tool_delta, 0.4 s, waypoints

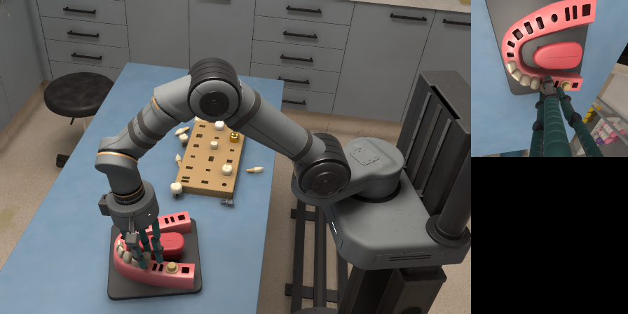R -148 934 746, 15 99 -1, 65 -9 76, 29. Base. Camera 1869, 3 64 77, 100 -5 0

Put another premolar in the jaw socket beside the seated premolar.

R502498514500500500495
